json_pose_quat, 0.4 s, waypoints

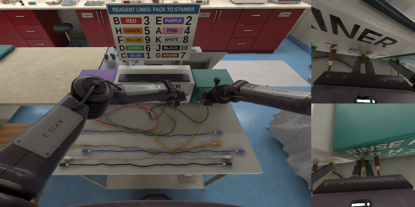R 664 -268 59, 57 19 -80, 0 -97 -23, 12. L 664 -139 58, 57 -31 -76, 0 -93 37, 13. Base. Head 0 50. Camera 135 -4 662, 64 0 -77, 0 -100 0
{"right": {"position": [0.664, -0.268, 0.059], "rotation": [0.110, -0.948, 0.033, -0.296], "gripper": 0.012}, "left": {"position": [0.664, -0.139, 0.058], "rotation": [0.182, 0.937, 0.057, 0.294], "gripper": 0.013}, "base": [0.000, 0.000, 0.000], "head": [-0.001, 0.874]}

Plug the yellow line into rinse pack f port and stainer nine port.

{"right": {"position": [0.664, -0.268, 0.060], "rotation": [0.111, -0.948, 0.033, -0.296], "gripper": 0.024}, "left": {"position": [0.664, -0.138, 0.058], "rotation": [0.180, 0.936, 0.059, 0.295], "gripper": 0.024}, "head": [0.001, 0.873]}
